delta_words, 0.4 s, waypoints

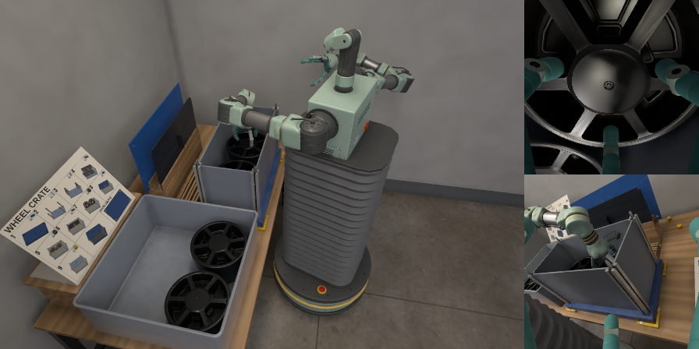R 217 767 1615, -96 13 -26, -2 86 51, 142, tips 0 -82 146, 71 41 146, -71 41 146. L -98 1044 1399, -1 100 0, 67 0 74, 93, tips 0 53 146, 48 -29 147, -47 -28 147. Base. Camera 1892, -2 68 73, 100 3 0

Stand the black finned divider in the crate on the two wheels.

R right 0t500499501i500500500m500500500 L left 1 up 172 tipaway 0 close 1t500502500i499501500m500501500 B500500500
